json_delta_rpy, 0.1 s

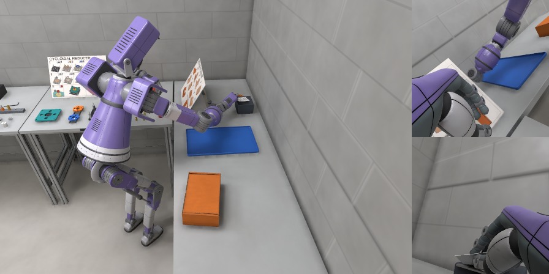R 756 -262 99, 85 18 -49, 52 -40 76, 0, tips 15 43 123, 23 51 125, 6 56 123, -10 43 55. L 392 104 172, 9 -33 -94, -25 91 -34, 15, tips 15 -32 124, 23 -62 125, 6 -63 126, -10 -40 66. Base. Camera -703 -1116 1093, 63 47 -62, 60 -80 0

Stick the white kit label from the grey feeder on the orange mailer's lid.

{"right": {"position": {"x": -3.3, "y": -1.7, "z": 14.5}, "thumb": {"thumb_x": -0.2, "thumb_y": -2.8, "thumb_z": 1.9}, "index": {"index_x": 1.6, "index_y": 1.9, "index_z": 1.7}, "middle": {"middle_x": 0.0, "middle_y": 1.4, "middle_z": 0.8}}}
